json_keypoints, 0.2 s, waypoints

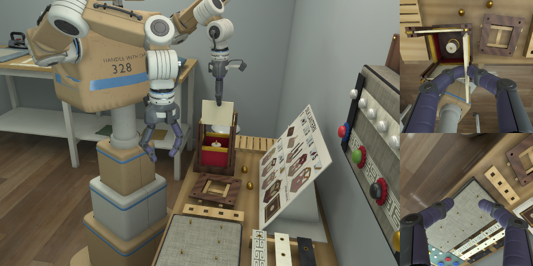R 481 -238 251, -1 0 -100, 29 96 0, 36, tips 0 -26 146, 0 26 146. L 402 108 287, 2 5 -100, 53 -85 -3, 0, tips 0 7 145, 0 -8 146. Base. Camera 1013 -745 668, -57 70 -43, 77 64 3
{"right": {"points": [481.3, -238.2, 371.2, 472.6, -264.8, 251.2, 488.5, -211.4, 251.1], "thumb": [0.0, -26.5, 145.8], "index": [0.0, 25.8, 146.0]}, "left": {"points": [399.0, 102.0, 407.3, 407.1, 99.5, 287.2, 396.6, 116.5, 287.8], "thumb": [0.0, 7.3, 145.3], "index": [0.0, -7.6, 146.2]}, "base": [0.0, 0.0, 0.000]}

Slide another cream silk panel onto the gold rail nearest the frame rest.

{"right": {"points": [481.1, -238.0, 371.3, 472.4, -264.6, 251.3, 488.4, -211.2, 251.3], "thumb": [0.0, -27.1, 145.8], "index": [0.0, 25.9, 146.0]}, "left": {"points": [398.8, 102.9, 402.7, 407.1, 100.3, 282.6, 396.6, 117.3, 283.2], "thumb": [0.0, -4.2, 139.4], "index": [0.0, 11.1, 136.4]}}
